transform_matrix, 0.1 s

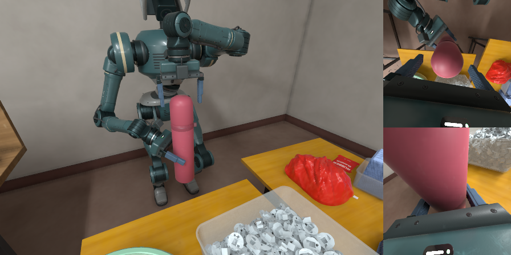R 464 -81 136, 59 69 -41, 76 -65 0, 76. L 463 -85 347, -1 0 -100, 15 99 0, 110. Camera 978 -264 527, -82 34 -45, 39 92 -3
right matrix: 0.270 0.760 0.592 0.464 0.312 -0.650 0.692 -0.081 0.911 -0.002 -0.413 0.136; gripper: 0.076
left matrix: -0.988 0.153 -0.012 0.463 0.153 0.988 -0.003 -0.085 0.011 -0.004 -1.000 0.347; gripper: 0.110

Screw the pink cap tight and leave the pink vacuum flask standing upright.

right matrix: 0.269 0.759 0.593 0.463 0.310 -0.651 0.692 -0.081 0.912 -0.002 -0.411 0.137; gripper: 0.066
left matrix: -0.988 0.157 0.000 0.462 0.157 0.987 -0.030 -0.081 -0.005 -0.029 -1.000 0.389
